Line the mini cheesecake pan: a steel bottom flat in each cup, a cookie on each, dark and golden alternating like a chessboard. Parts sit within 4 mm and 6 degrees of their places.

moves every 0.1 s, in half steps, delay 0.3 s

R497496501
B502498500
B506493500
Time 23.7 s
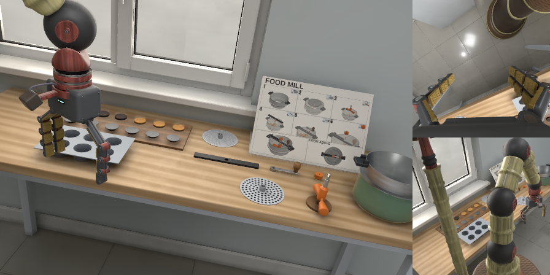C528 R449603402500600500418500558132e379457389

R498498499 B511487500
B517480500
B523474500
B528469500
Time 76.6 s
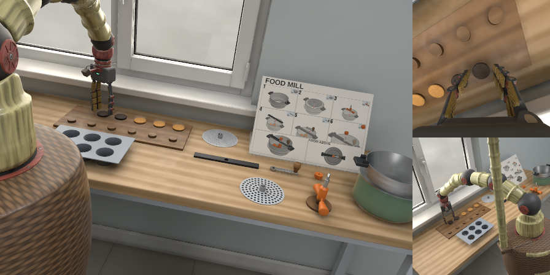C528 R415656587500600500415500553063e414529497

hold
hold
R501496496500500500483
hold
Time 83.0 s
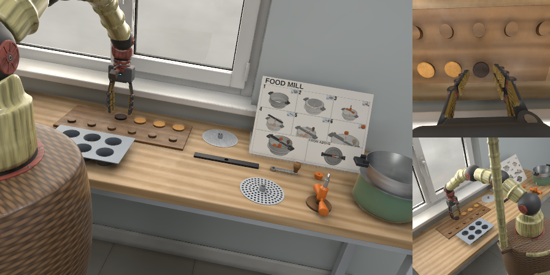C528 R433653585500600499401500513063e424526496

hold
hold
R501508496
R502520494
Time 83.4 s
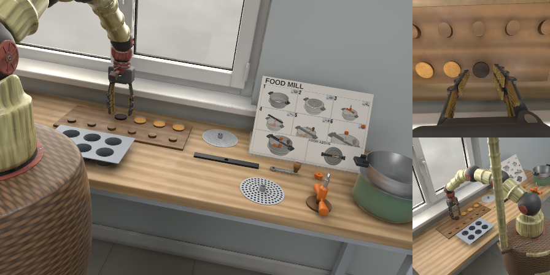C528 R433653585500600500401500513063e424526496

R502518494
R502506497
R501500496
hold
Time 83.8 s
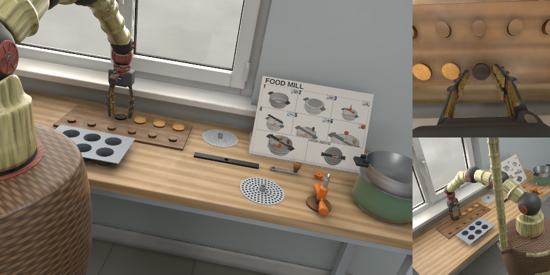C528 R433657585500600500401500513063e424529497

hold
hold
R499496497500500500483
hold
hold
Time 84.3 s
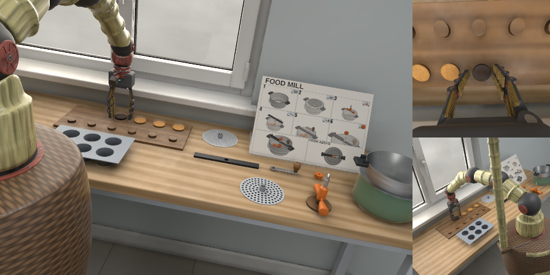C528 R433657585500600500401500513063e424529496

hold
hold
hold
hold
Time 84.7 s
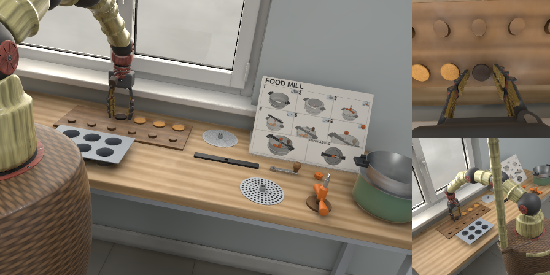C528 R433657585500600500401500513060e424529497

hold
R502488497
R502476497
R501460488
